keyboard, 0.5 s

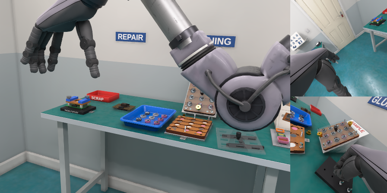R 469 341 1136, -4 99 11, -37 -12 92, 0, tips 15 38 124, 21 49 125, 5 53 125, -11 40 64, -27 38 58. L -145 74 476, 0 100 0, 91 0 -41, 96, tips 15 12 123, 26 -105 124, 5 -106 125, -16 -106 122, -40 -102 103. Base. Camera 421, 1 25 97, 100 -4 0

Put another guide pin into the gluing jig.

R> a81 r6 s75 i1 q13 j1 index 0 1 0 ring 0 0 -1 little 0 0 -2
